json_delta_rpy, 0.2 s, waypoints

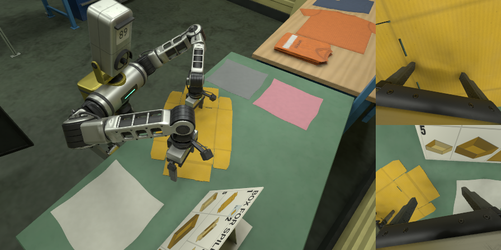R 506 -231 1013, 0 0 -100, 0 -100 0, 110. L 374 148 835, 0 0 -100, -12 -99 0, 110. Base. Camera 674 -552 1622, -28 59 -76, 89 45 2

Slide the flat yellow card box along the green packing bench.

{"right": {"position": {"x": 0.3, "y": 0.1, "z": -0.1}}, "left": {"position": {"x": 0.9, "y": -4.9, "z": -4.0}, "rotation": {"roll": -0.4, "pitch": 0.3, "yaw": -5.0}}, "base": {"forward": -0.1, "left": 0.0, "turn_left": 0.0}}
